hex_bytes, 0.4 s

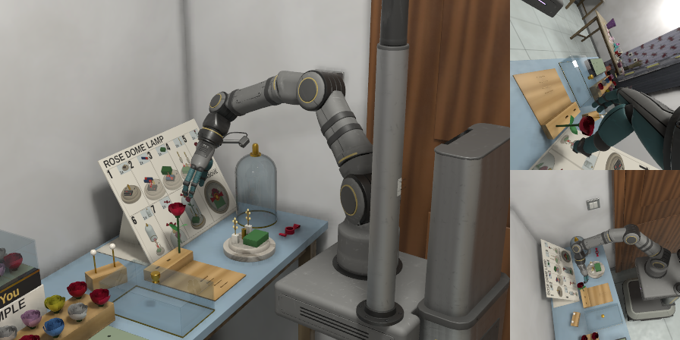R -161 666 1653, -27 96 9, -35 -1 -94, 63, tips 12 1 104, 20 77 106, 5 77 105. Base. Camera 867, -1 35 94, 100 2 0

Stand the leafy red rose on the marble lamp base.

74E8A89067547DB7A9368800800800800800800800800800800800800
